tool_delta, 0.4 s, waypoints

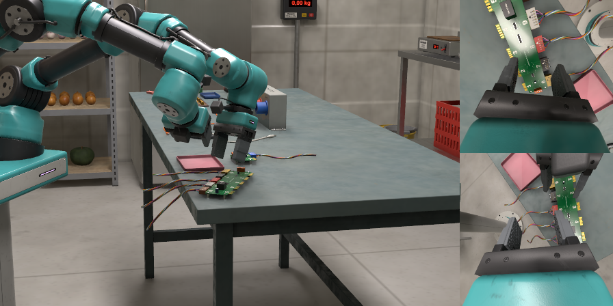R -84 353 1744, 15 62 77, 96 10 -27, 60. L -1 416 1822, -24 92 -30, -73 4 68, 60. Camera 487, 0 22 98, 100 -1 0

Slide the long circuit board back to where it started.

R499493493501500500500 L504476522508518446501
